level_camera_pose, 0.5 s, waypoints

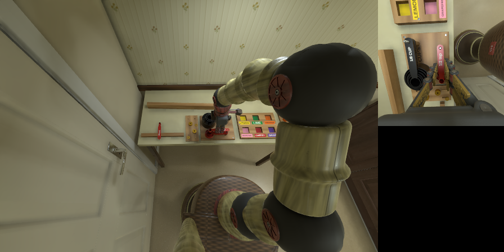R 171 772 386, 11 99 -1, 1 -1 -100, 17. Camera 866, 0 89 46, 100 0 0
R543693346511599499501499400017

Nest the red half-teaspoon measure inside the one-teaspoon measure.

R543699346511599499501499400011
